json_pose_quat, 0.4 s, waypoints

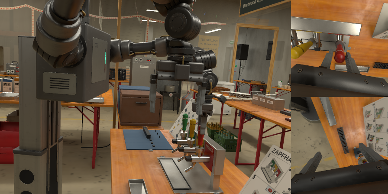R 437 -361 1170, 0 0 -100, 99 17 0, 110. L 566 29 1016, 0 0 -100, 11 -99 0, 35. Base. Camera 409 -988 1287, -8 99 -15, 99 9 7
{"right": {"position": [0.437, -0.361, 1.170], "rotation": [0.001, -0.644, -0.765, -0.001], "gripper": 0.110}, "left": {"position": [0.566, 0.029, 1.016], "rotation": [0.002, -0.999, -0.053, -0.001], "gripper": 0.035}, "base": [0.000, 0.000, 0.000]}

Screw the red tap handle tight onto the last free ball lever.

{"right": {"position": [0.437, -0.360, 1.170]}, "left": {"position": [0.566, 0.029, 1.015], "rotation": [0.002, -0.854, -0.520, -0.001]}}
